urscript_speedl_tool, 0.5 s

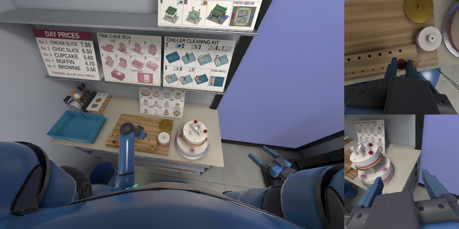R 483 649 197, -36 41 84, 92 -1 40, 94. L -206 758 358, 15 94 30, 88 1 -47, 24. Base. Camera 940, 0 82 58, 100 0 0

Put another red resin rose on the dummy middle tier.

speedl(in_tool([0.000, 0.000, 0.000, 0.00, 0.00, 0.00]), a=5) # right
rq_move(0) # right
speedl(in_tool([0.144, 0.183, -0.038, -0.18, 0.01, 0.47]), a=5) # left
rq_move(255) # left
set_base([0.000, 0.000, 0.000])
